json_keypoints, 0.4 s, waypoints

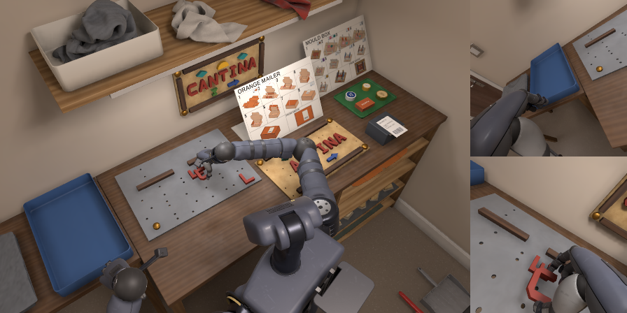R 589 -196 81, 4 16 -99, 97 -23 0, 34, tips 15 13 124, 15 78 125, 6 45 63, -10 41 57, -22 42 51. L 360 300 253, 0 0 -100, -100 0 0, 96, tips 15 12 123, 21 -106 124, 4 -106 125, -13 -107 122, -28 -104 102. Base. Camera -139 368 1246, 45 -46 -76, -74 -67 -3
{"right": {"points": [584.1, -216.0, 199.0, 562.7, -190.2, 80.6, 615.1, -202.6, 80.7], "thumb": [15.0, 12.9, 124.4], "index": [14.6, 78.3, 125.2], "middle": [6.3, 45.0, 62.6], "ring": [-10.3, 41.5, 56.8], "little": [-21.8, 41.6, 51.2]}, "left": {"points": [360.5, 300.4, 372.6, 302.2, 300.3, 252.8, 418.2, 299.9, 252.4], "thumb": [15.1, 12.0, 123.1], "index": [21.1, -105.7, 124.2], "middle": [4.0, -106.2, 125.3], "ring": [-12.5, -106.9, 121.5], "little": [-28.1, -104.4, 102.2]}, "base": [0.0, 0.0, 0.000]}

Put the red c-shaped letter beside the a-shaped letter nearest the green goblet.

{"right": {"points": [530.7, -301.8, 200.8, 515.1, -278.1, 82.6, 552.8, -286.6, 82.2], "thumb": [15.9, 30.4, 122.3], "index": [16.2, 61.8, 122.5], "middle": [6.3, 44.5, 63.2], "ring": [-10.5, 41.7, 56.7], "little": [-21.2, 41.2, 51.4]}, "left": {"points": [360.5, 300.6, 372.5, 302.2, 300.5, 252.7, 418.2, 300.2, 252.4]}}
